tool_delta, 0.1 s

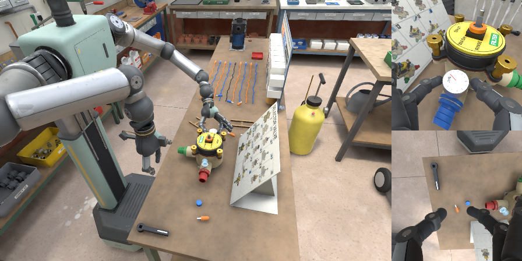R -166 567 488, 1 100 0, 21 0 98, 32, tips 0 -26 145, 23 98 133, 0 24 147, -23 103 129. L 50 745 848, 9 49 -87, -99 -1 -11, 44, tips 0 32 145, 23 -94 136, 0 -30 146, -23 -95 135. Base. Camera 857, -3 65 76, 100 5 0

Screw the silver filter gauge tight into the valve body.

R500499500500500500501t500500500i500505495m500500500r500499500 L502502499533501480495t500499500i500491493m500503500r500492494
